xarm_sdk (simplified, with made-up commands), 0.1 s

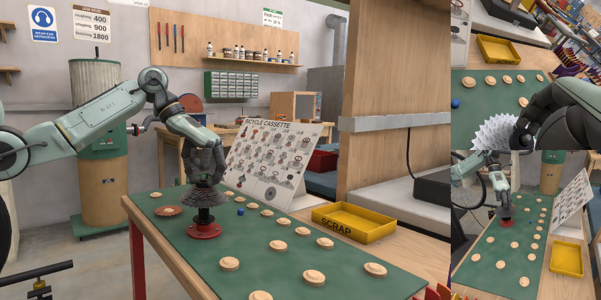R 596 62 144, 0 0 -100, 80 -60 1, 29, tips 14 32 148, 32 80 149, 9 82 150, -13 52 68. Base. Camera 456 -625 340, 27 95 -18, 96 -28 0
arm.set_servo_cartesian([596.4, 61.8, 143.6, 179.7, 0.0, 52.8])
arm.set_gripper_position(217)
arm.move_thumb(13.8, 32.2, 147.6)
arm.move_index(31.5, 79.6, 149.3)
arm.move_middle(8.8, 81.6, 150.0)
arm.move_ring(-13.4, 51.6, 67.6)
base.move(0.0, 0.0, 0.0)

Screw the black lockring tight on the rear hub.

arm.set_servo_cartesian([595.4, 60.0, 143.6, 179.7, 0.1, 52.2])
arm.set_gripper_position(109)
arm.move_thumb(27.8, 60.2, 138.6)
arm.move_index(29.3, 67.8, 146.2)
arm.move_middle(7.8, 66.5, 144.5)
arm.move_ring(-13.4, 51.7, 67.6)
